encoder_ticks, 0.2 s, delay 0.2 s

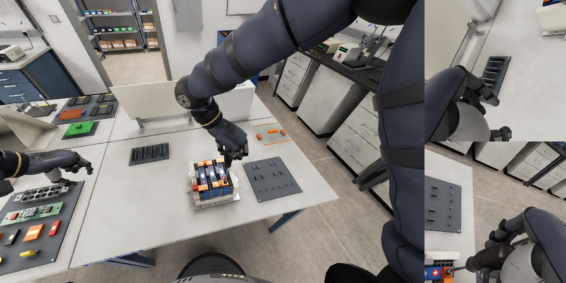R joints 136 -4 -136 99 140 -86 172, 412 -74 304, -2 1 -100, -32 -95 -1, 25, tips 15 24 125, 24 63 126, 7 64 125, -10 43 56, -22 42 51. L joints 110 105 -112 122 97 -56 -21, 389 401 243, 0 0 -100, -82 57 0, 19, tips 15 -23 125, 16 -70 125, 6 -43 74, -10 -40 66, -21 -39 59. Torso joints 865. Base. Camera 128 -3 675, 67 -4 -74, -5 -100 0
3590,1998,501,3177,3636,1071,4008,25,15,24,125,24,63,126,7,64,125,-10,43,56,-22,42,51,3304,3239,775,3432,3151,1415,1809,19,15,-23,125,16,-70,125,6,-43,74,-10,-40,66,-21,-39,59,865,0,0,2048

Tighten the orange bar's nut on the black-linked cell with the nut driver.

3559,2070,618,3300,3383,1057,3894,41,15,16,124,24,75,126,7,75,125,-10,43,58,-22,41,52,3305,3242,777,3434,3153,1413,1808,19,16,-23,125,15,-70,125,6,-44,74,-10,-40,66,-21,-39,59,864,0,0,2048
